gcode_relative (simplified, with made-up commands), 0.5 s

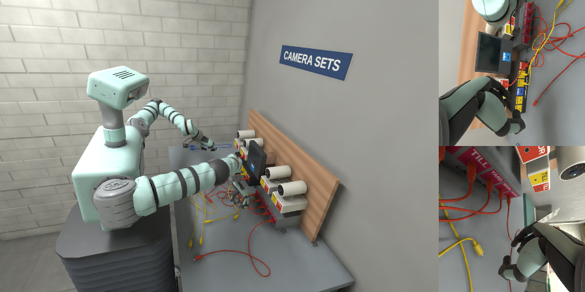R 473 -32 80, -40 -27 -87, 56 -83 0, 11, tips 14 22 91, 15 56 92, 6 36 62. L 413 306 194, 21 44 -88, -91 43 0, 12, tips 14 -22 91, 14 -57 92, 5 -37 62. Base. Camera 181 -668 779, 25 84 -48, 96 -26 5

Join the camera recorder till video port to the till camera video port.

T1 G91 G1 X-0.1 Y0.5 Z-48.4 A0.0 B0.0 C0.0 S11.6
T2 G91 G1 X0.0 Y0.0 Z0.0 A0.0 B0.0 C0.0 S11.9
